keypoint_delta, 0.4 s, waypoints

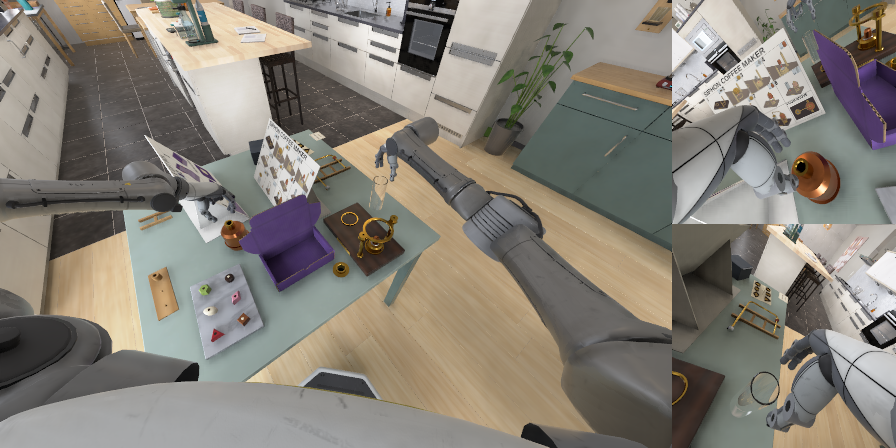R 189 539 698, 0 100 0, -35 0 94, 74, tips 11 6 134, 25 96 136, 7 96 135, -11 43 72. L -381 563 501, 0 100 0, -64 0 -77, 43, tips 14 -21 134, 25 -81 136, 7 -81 135, -11 -43 71. Base. Camera 736, 0 78 63, 100 0 0

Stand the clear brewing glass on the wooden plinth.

R500500500m500500500r500500500 L504537498512501513489501488t502487498i500508499m500507499r500500499 B500500500
